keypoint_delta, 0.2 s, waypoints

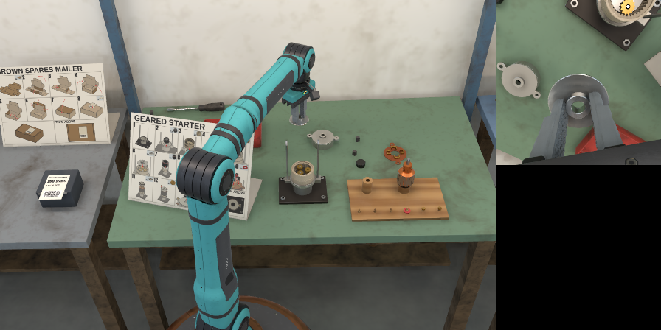R 87 1177 1484, 0 100 1, -71 1 -71, 25. Base. Camera 1391, -5 68 73, 100 7 0

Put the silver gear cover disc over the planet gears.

R501471435483501482517500516 B500500500
